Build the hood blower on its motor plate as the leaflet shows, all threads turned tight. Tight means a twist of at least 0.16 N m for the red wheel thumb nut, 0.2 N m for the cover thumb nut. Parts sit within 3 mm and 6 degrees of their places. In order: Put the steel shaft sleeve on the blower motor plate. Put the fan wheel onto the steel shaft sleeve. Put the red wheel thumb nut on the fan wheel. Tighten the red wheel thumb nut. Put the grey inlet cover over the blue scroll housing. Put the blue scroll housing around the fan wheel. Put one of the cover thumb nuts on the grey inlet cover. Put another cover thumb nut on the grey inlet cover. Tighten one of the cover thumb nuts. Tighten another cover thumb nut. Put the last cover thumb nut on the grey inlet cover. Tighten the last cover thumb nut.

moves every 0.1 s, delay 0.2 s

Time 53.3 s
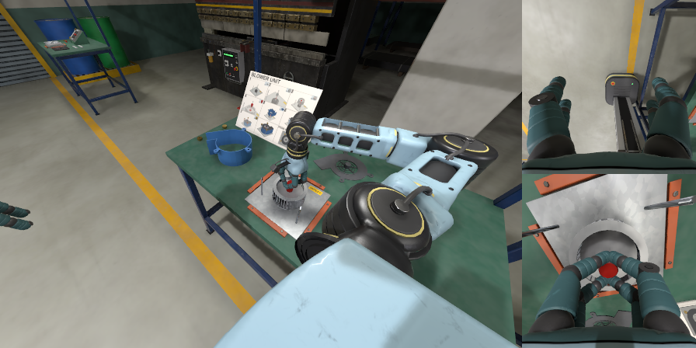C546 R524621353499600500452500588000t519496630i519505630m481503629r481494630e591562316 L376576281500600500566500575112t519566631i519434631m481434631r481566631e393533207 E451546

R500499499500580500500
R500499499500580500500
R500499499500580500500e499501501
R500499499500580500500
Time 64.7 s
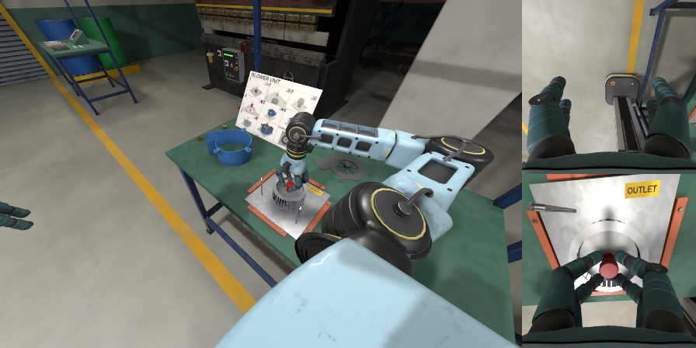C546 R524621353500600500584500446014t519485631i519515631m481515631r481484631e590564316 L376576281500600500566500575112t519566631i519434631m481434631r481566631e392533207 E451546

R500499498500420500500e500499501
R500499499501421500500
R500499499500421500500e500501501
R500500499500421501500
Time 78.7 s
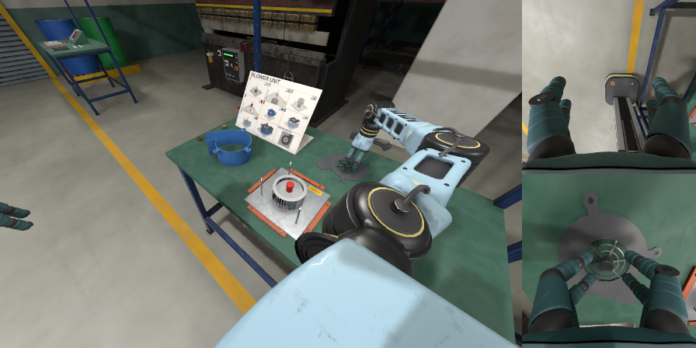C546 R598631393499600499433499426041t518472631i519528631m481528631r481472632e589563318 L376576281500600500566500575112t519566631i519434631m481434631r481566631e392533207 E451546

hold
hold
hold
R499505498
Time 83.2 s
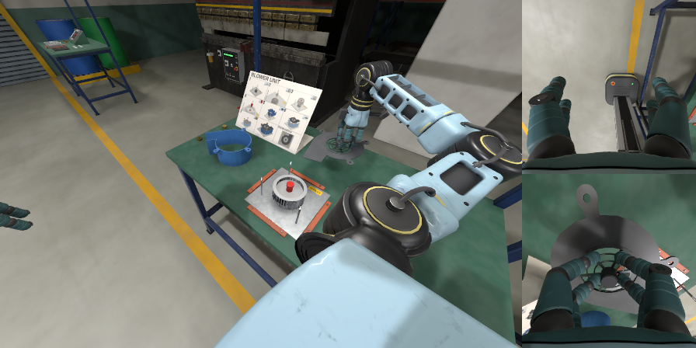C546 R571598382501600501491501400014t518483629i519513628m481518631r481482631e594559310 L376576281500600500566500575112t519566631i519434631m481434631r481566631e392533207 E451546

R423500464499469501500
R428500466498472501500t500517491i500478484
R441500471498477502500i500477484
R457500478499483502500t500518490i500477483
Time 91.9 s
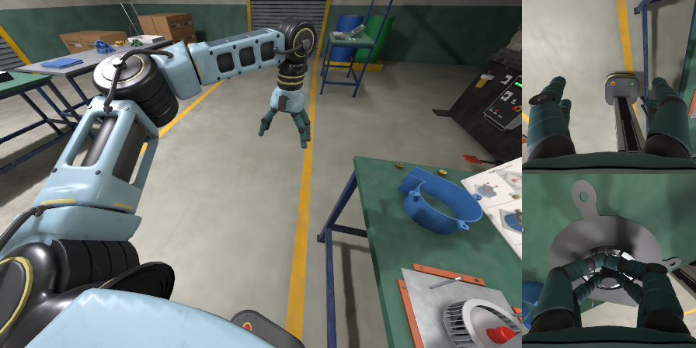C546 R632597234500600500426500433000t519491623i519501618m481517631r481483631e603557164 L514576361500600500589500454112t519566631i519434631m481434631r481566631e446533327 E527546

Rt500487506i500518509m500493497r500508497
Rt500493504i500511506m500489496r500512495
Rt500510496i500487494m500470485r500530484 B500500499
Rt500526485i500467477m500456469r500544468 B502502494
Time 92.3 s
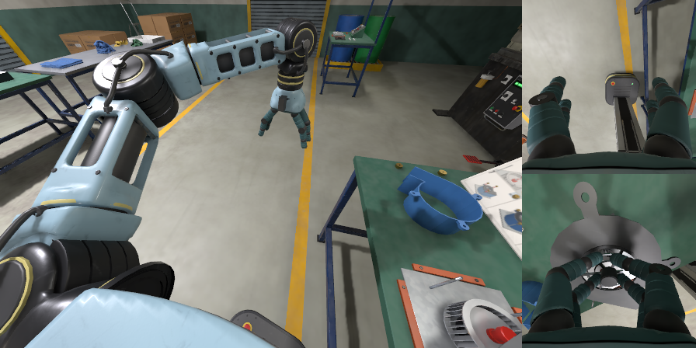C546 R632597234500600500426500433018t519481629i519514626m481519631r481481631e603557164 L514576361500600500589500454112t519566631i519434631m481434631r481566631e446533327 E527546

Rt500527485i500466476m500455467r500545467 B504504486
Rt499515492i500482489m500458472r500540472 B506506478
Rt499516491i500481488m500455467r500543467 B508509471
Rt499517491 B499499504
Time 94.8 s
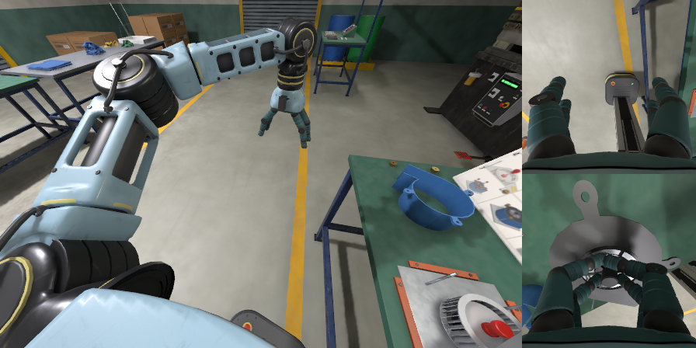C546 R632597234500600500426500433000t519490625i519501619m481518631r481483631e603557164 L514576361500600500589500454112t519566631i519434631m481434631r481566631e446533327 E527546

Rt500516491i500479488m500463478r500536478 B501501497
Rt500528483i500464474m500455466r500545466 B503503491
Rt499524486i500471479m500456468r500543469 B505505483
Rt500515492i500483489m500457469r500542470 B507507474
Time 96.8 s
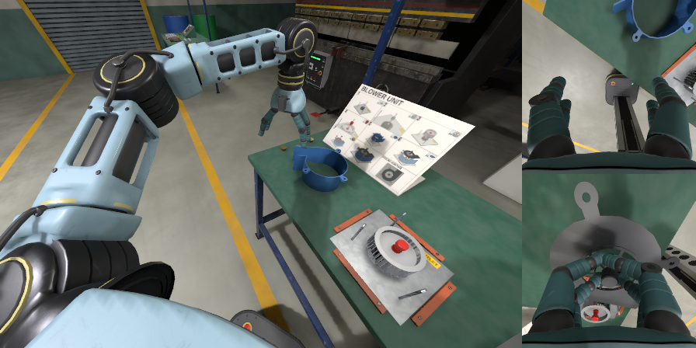C546 R632597234500600500426500433000t519490627i519498621m481518631r481483631e604557164 L514576361500600500589500454112t519566631i519434631m481434631r481566631e447533327 E527546

B522521425
B521520429
B520519433
B518517438
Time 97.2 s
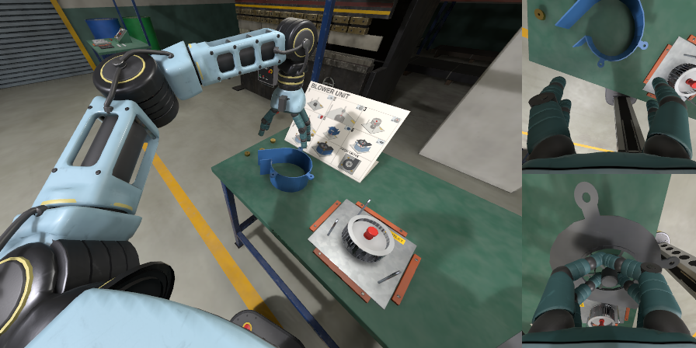C546 R632598234500600500426500433000t519490627i519498621m481518631r481483631e601557162 L514576361500600500589500454112t519566631i519434631m481434631r481566631e449533330 E527546

B517516443
B515515449
B513513455
B510511462
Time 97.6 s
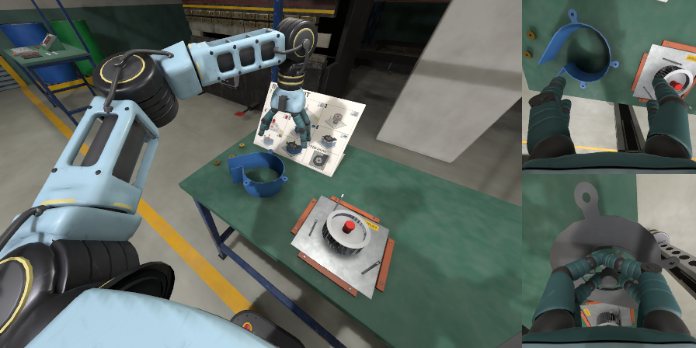C546 R632598234500600500426500433000t519490627i519498621m481518631r481483631e603557164 L514576361500600500589500454112t519566631i519434631m481434631r481566631e447533327 E527546

B508509470
B506506478
B505504485
B502502493
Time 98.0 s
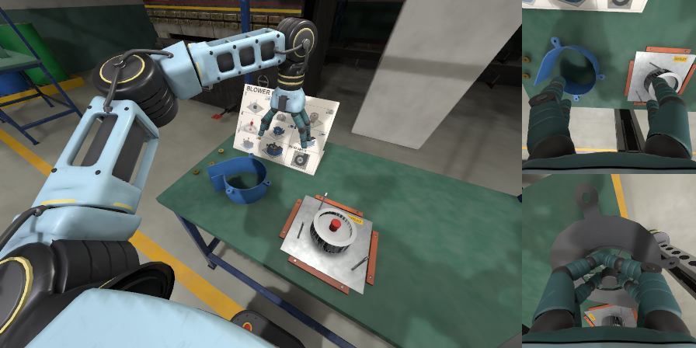C546 R632598234500600500426500433000t519490627i519498621m481518631r481483631e603557163 L514576361500600500589500454112t519566631i519434631m481434631r481566631e447533328 E527546

hold
hold
hold
hold
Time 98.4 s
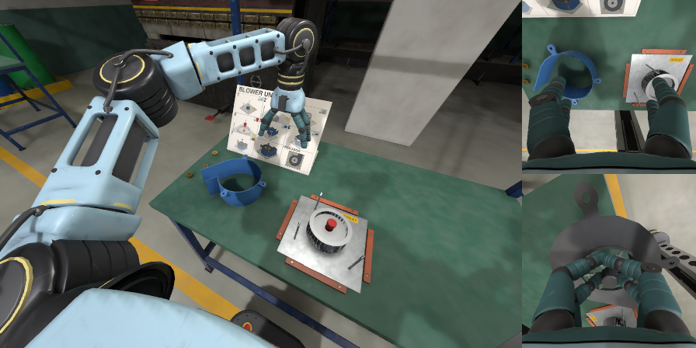C546 R632598234500600500426500433000t519490627i519498621m481518631r481483631e603557164 L514576361500600500589500454112t519566631i519434631m481434631r481566631e446533327 E527546

hold
L490506495503484501500t500492500i500508500m500508500r500492500
L482512490506467502500t500488500i500512500m500512500r500488500
L474517486509452502500t500488500i500512500m500512500r500488500
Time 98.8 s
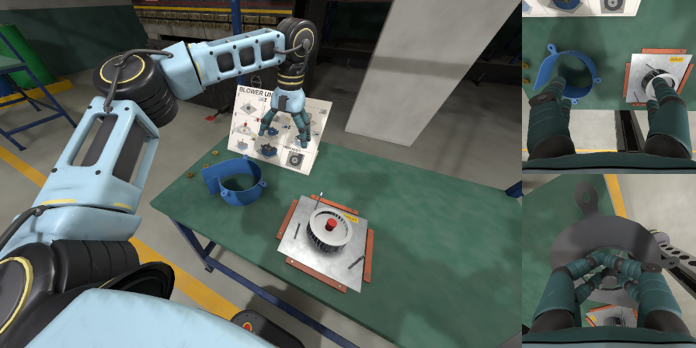C546 R632598234500600500426500433000t519490627i519498621m481518631r481483631e603557164 L514576361500600500589500455112t519566631i519434631m481434631r481566631e446533327 E527546

L470520483510445501500t500489500i500511500m500511500r500489500
L469522483511442500500t500489500i500511500m500511500r500489500
L469523483512441499500t500489500i500511500m500511500r500489500e472497494
L470524483513441497500t500489500i500511500m500511500r500489500
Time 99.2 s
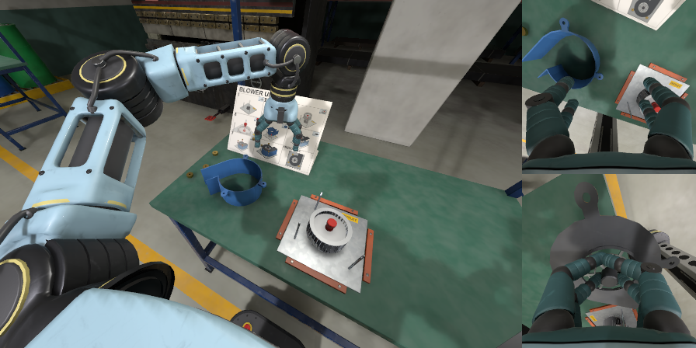C546 R632598234500600500426500433000t519490627i519498621m481518631r481483631e603557164 L508581358496600508600504497091t519553631i519446631m481446631r481554631e438533327 E527546

L471525483514441496500t500489500i500511500m500511500r500489500
L472527484515441494500t500489500i500511500m500511500r500489500
L474529486516442493500t500488500i500511500m500511500r500489500
L477532487517442491500t500488500i500512500m500512500r500488500e490504498
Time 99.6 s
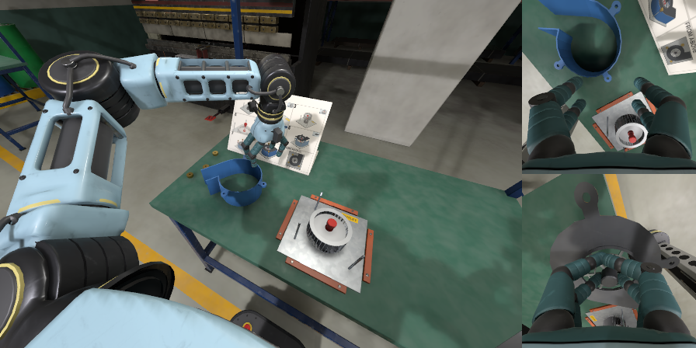C546 R632598234500600500426500433000t519490627i519498621m481518631r481483631e603557164 L498589353490598518581498559065t519540631i519458631m481458631r481542631e429533325 E527546

L481534489518443490500t500488500i500512500m500512500r500488500
L485536491519443488500t500494500i500511500m500511500r500488500
L488538492520445487500t500496500i500506500m500506500r500494500
L492537494519448486500t500498499i500503499m500503499r500497499
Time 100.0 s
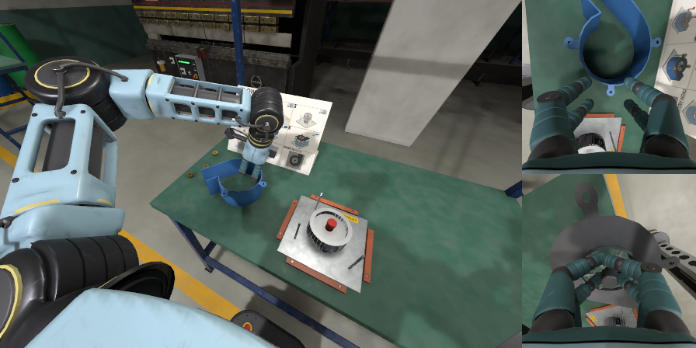C546 R632598234500600500426500433000t519490627i519498621m481518631r481483631e603557164 L491599349484595528528477593039t519525631i519471632m481471632r481529632e425534324 E527546

L495533496518455486500t500493498i500508497m500508497r500492497
L496523497513469490500t500499500i500502500m500502500r500498500e510506505
L498512498507483494500i500501500m500501500
Lr500502501
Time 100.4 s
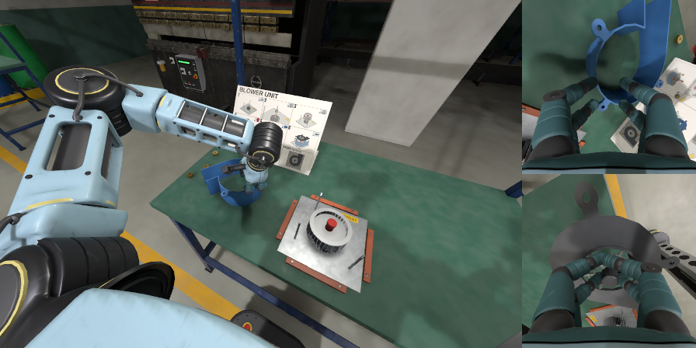C546 R632598234500600500426500433000t519490627i519498621m481518631r481483631e603557164 L488611347478590537469458585027t519520631i519478631m481478631r481522631e427538326 E527546

hold
hold
hold
L499507500
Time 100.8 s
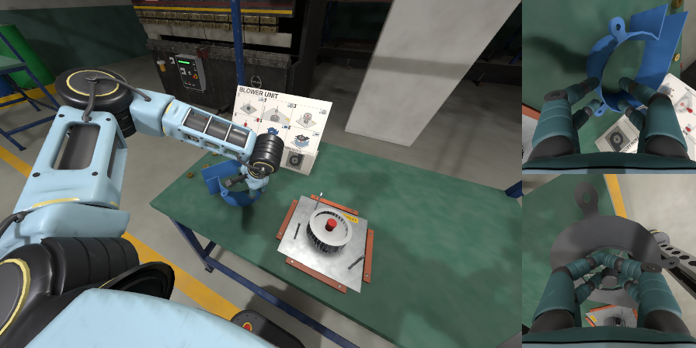C546 R632598234500600500426500433000t519490627i519498621m481518631r481483631e603557164 L488614347477589539455455577026t519521631i519479631m481479631r481521631e428538327 E527546

L500514499
L500520499
L500522499
L499521499
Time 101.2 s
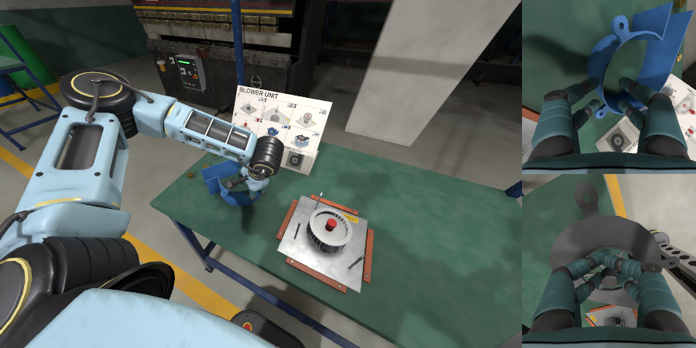C546 R632598234500600500426500433000t519490627i519498621m481518631r481483631e603557164 L488617347477589539455454577026t519521631i519479631m481479631r481521631e430540327 E527546

L498519499t500494500i500504500m500504500r500495500
L498515499
L499510499i500504500m500504500r500495500
L499506499t500494500i500504500m500504500r500495500
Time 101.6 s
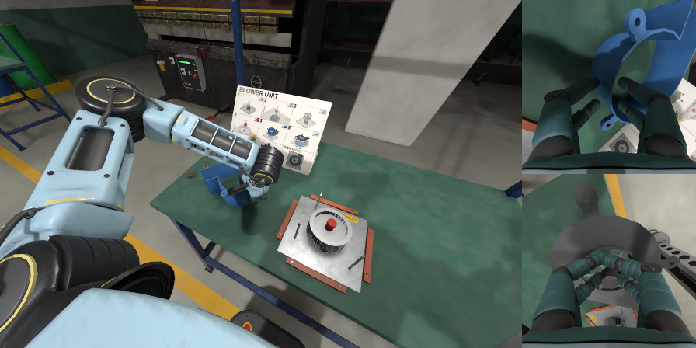C546 R632598234500600500426500433000t519490627i519498621m481518631r481483631e603557164 L488623347476589539455454577022t519518631i519480631m481480631r481519631e431542328 E527546

Lt500494500i500504500m500504500r500495500
Lt500494500i500504500m500504500r500495500
Lt500494500i500504500m500504500r500495500
Lt500499500i500504500m500504500r500495500
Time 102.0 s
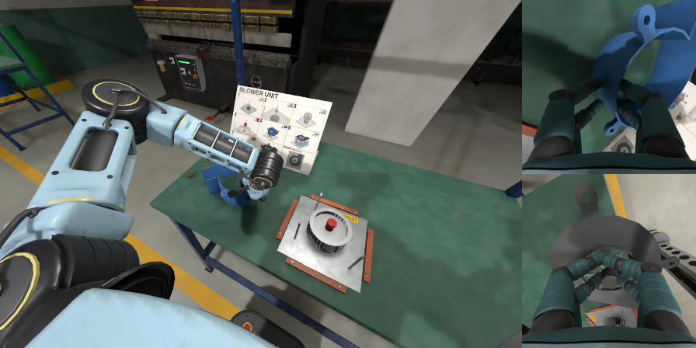C546 R632598234500600500426500433000t519490627i519498621m481518631r481483631e603557164 L488625347477589539455455577010t519511631i519485631m481485631r481514631e432543329 E527546

Li500504500m500504500r500495500
Li500504500m500504500r500495500
Li500504500m500502500r500500499
Lt500493497i500508497m500508497r500491496
Lt500481490i500525485m500526485r500473483
Lt500471481i500538470m500539470r500460468
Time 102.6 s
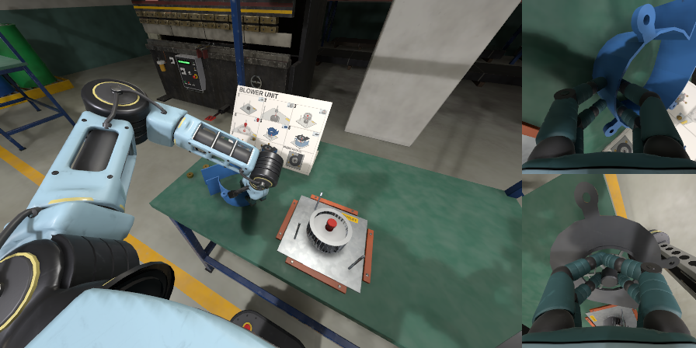C546 R632598234500600500426500433000t519490627i519498621m481518631r481483631e603557164 L488626347477589539455455577002t519508631i519491631m481490631r481509631e431543329 E527546

Lt500470478i500541464m500542464r500458462
Lt500471479i500540465m500540465
Li500539466m500539466r500459463
L498497499
hold
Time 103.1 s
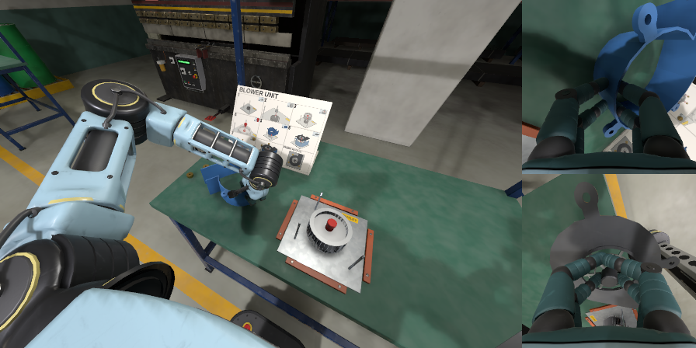C546 R632598234500600500426500433000t519490627i519498621m481518631r481483631e603557164 L488626347477589538455455577000t518506630i519493629m481493629r481506630e431544328 E527546

hold
L498498499
hold
hold
L499489499501508500500
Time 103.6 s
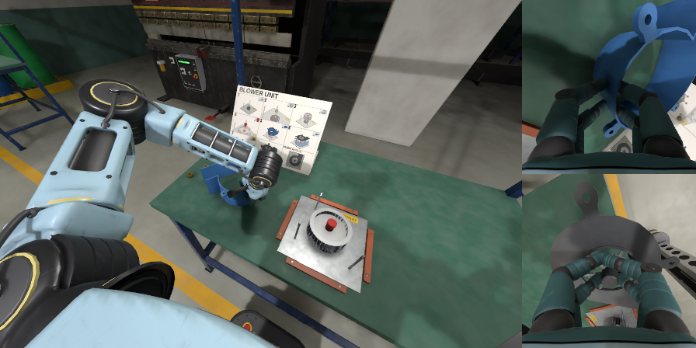C546 R632598234500600500426500433000t519490627i519498621m481518631r481483631e603557164 L488625347477589538454455577000t518506630i519493629m481493629r481506630e431543328 E527546

L499479499501516500500
L500471498501525500500e478485489
L501467496501530501500e474485487
L503467495501533501500
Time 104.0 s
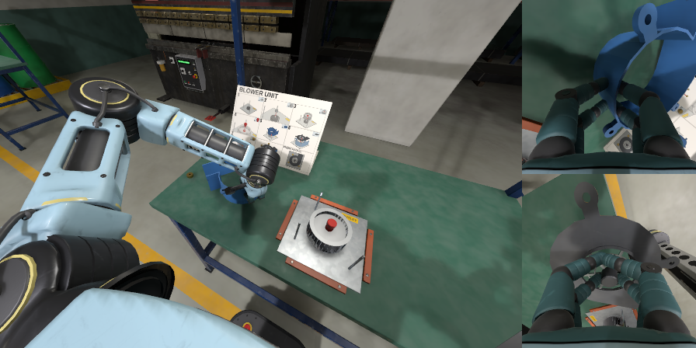C546 R632598234500600500426500433000t519490627i519498621m481518631r481483631e603557164 L488622347482590540462456581000t518506630i519493629m481493629r481506630e428542327 E527546

L505467495501534501500
L507468494501534501500
L509470493501534501500
L512471492501534500500
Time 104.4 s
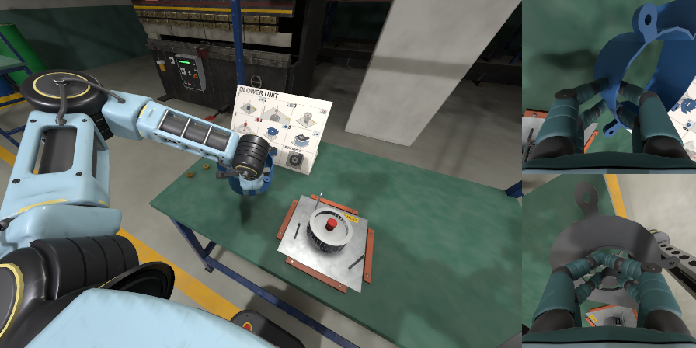C546 R632597234500600500426500433000t519490627i519498621m481518631r481483631e603557164 L490610345499590544499456590000t518506630i519493629m481493629r481506630e417538322 E527546

L514473490501535500500e484497489
R499499499 L517475489501535500500
L519477488502535500500
L521480488501534500500
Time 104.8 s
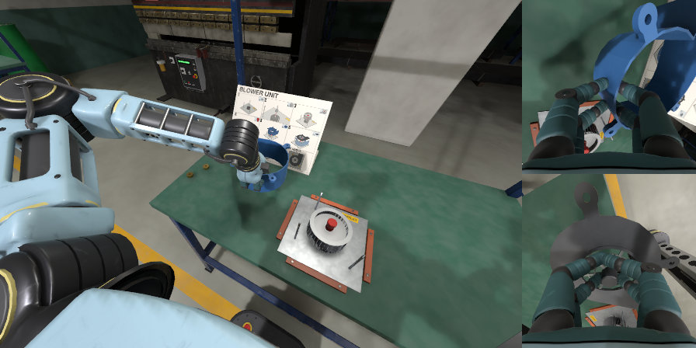C546 R632597234500600500426500433000t519490627i519498621m481518631r481483631e603557164 L494602343514590542529456585000t518506630i519493629m481493629r481506630e412538319 E527546

L522483487501534500500
L523485486501535500500
L524487485501535500500
L525488485501535499500e508496503
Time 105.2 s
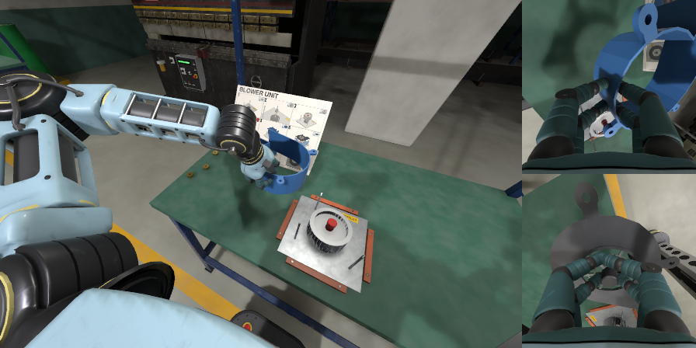C546 R632598234500600500426500433000t519490627i519498621m481518631r481483631e603557164 L503596338529590532562457565000t518506630i519493629m481493629r481506630e411537318 E527546

L526490486500535499500e510496505
L526491485500535499500t501471480i500539467m500539467r500459462e513496506
L526492485500534499500
L526493485500534499500
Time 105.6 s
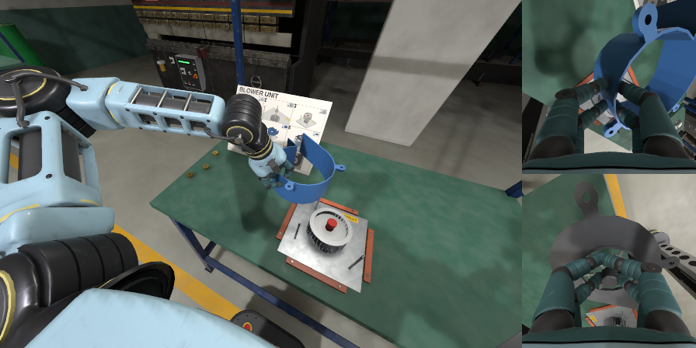C546 R632598234500600500426500433000t519490627i519498621m481518631r481483631e603557164 L512593333539590518583457536000t518506630i519493629m481493629r481506630e414536320 E527546

L526494486500534499500
L527496486500535499500
L527498485499535499500
L526504486499535499500
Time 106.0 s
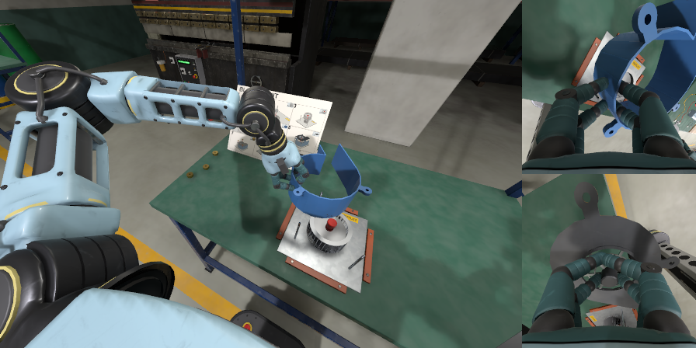C546 R632598234500600500426500433000t519490627i519498621m481518631r481483631e603557164 L520591329542591504590458507000t518506630i519493629m481493629r481506630e419535322 E527546

L523510487499533499500
L517519491500528498500e524512510
L509528494500521498500e516514508
L503536497500513498500e509514506
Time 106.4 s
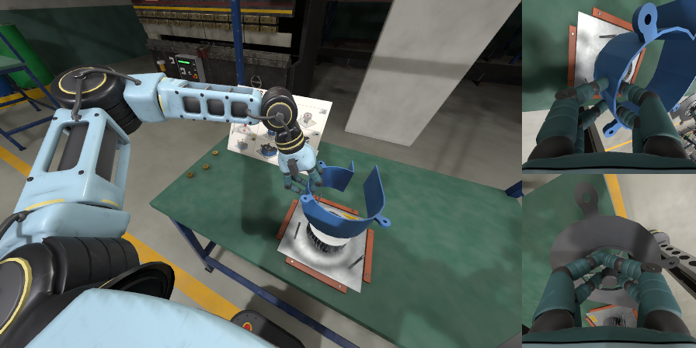C546 R632598234500600500426500433000t519490627i519498621m481518631r481483631e603557164 L529594324539591485586458470000t518506630i519493629m481493629r481506630e431538327 E527546

L499539498e506515505
L498538499
L498534499
L498523499
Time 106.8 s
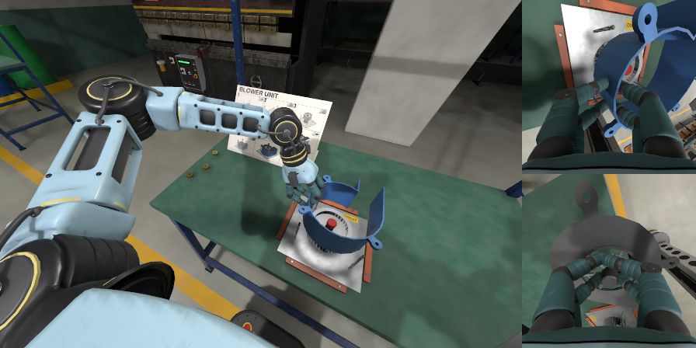C546 R632598234500600500426500433000t519490627i519498621m481518631r481483631e603557164 L530605323537591481582458460000t518506630i519493629m481493629r481506630e434542329 E527546

L498512499
hold
hold
hold
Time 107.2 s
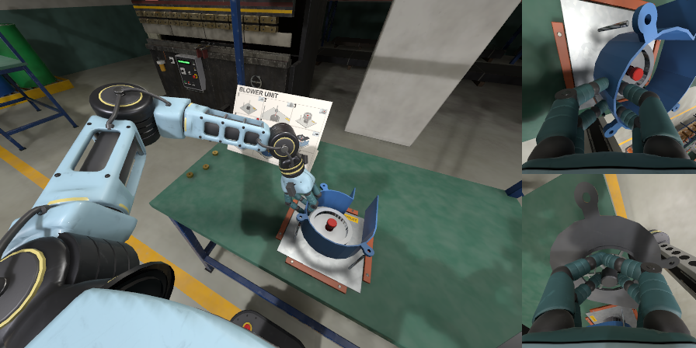C546 R632598234500600500426500433000t519490627i519498621m481518631r481483631e603557164 L530613323538591481581458460000t518506630i519493629m481493629r481506630e434545329 E527546

hold
hold
hold
L499499500i500539468r500458461
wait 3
L499507499
L500514499
L500515500499499498500
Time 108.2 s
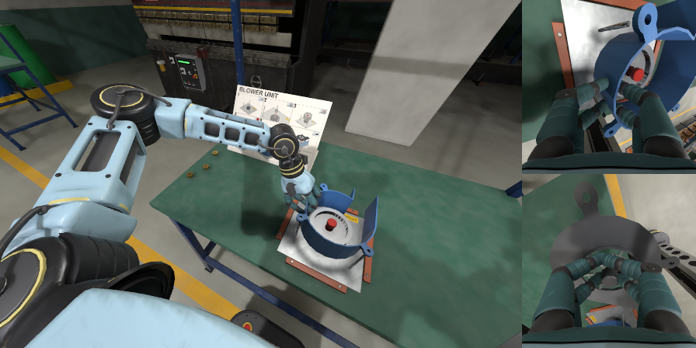C546 R632598234500600500426500433000t519490627i519498621m481518631r481483631e603557164 L530613323538591481581458460000t518506630i519493629m481493629r481506630e435545330 E527546

L500511500
L499507500
L498505499500500499500
L498505499
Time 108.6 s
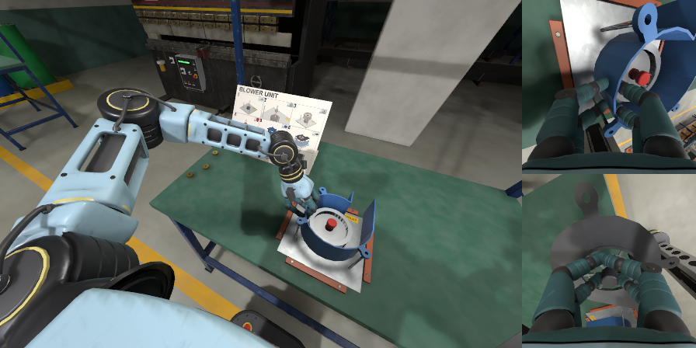C546 R632598234500600500426500433000t519490627i519498621m481518631r481483631e603557164 L531618323538590481581457461000t518506630i519493629m481493629r481506630e435548330 E527546

L498506499
hold
hold
hold
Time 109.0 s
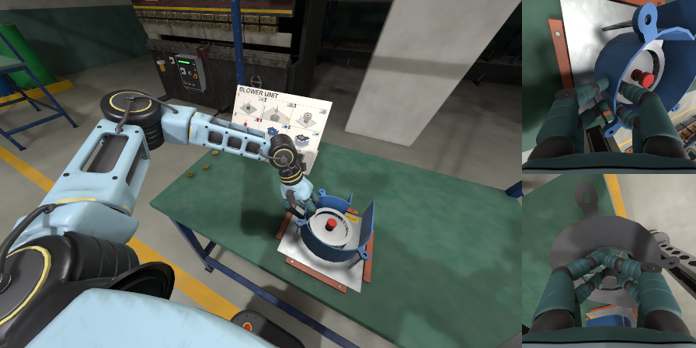C546 R632598234500600500426500433000t519490627i519498621m481518631r481483631e603557164 L530620323538590481581457461000t518506630i519493629m481493629r481506630e436548330 E527546

hold
L499503500
L499507500
L499510500
L498509499
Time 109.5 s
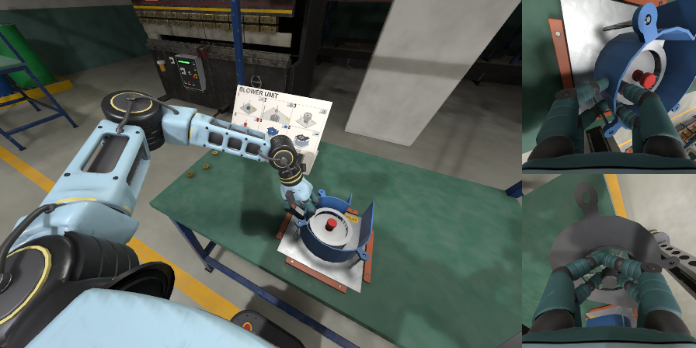C546 R632598234500600500426500433000t519490627i519498621m481518631r481483631e603557164 L530621323538590481581457461000t518506630i519493629m481493629r481506630e436549330 E527546

L498507499
L498506499500500500500t500477486i499531478m499532478r500465473
Lt500492496i500512494m500512494r500486493
Lt500501500i500499500m500499500r500501500
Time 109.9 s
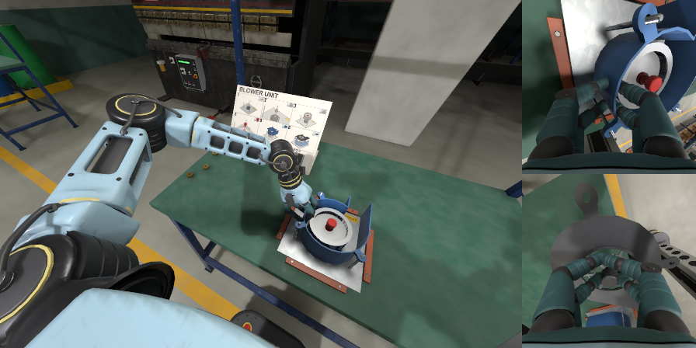C546 R632598234500600500426500433000t519490627i519498621m481518631r481483631e603557164 L530624323538590481581457461000t518506630i519493629m481493629r481506630e437550331 E527546

L499501499500500499500t500503500i500497500m500497500r500503500
Lt500505500i500495500m500495500r500505500
Lt500507500i500492501m500493501r500507500
Lt500507500i500492501m500492501r500508499
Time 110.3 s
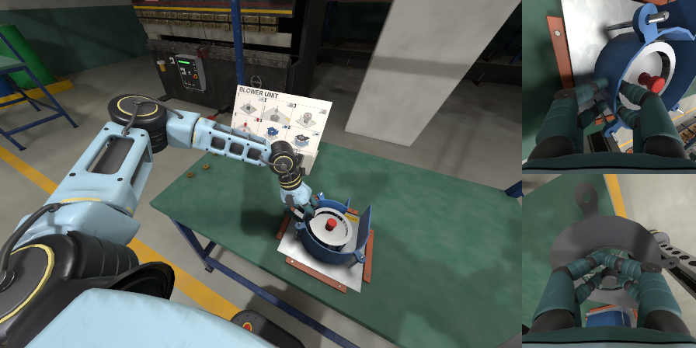C546 R632598234500600500426500433000t519490627i519498621m481518631r481483631e603557164 L531625323538591481582458461003t518509630i519491630m481490630r481510631e437551331 E527546

Lt500504501i500496501m500496501r500505500
Lt500503501r500502500
hold
Lt500503501
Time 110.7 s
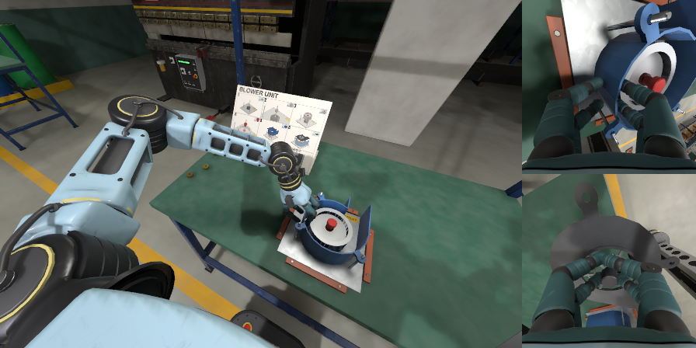C546 R632598234500600500426500433000t519490627i519498621m481518631r481483631e603557164 L531625323538590481581457461015t518514630i519484631m481483631r481517631e437551331 E527546

hold
Lt501504501
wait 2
L499499499
Lt500504501
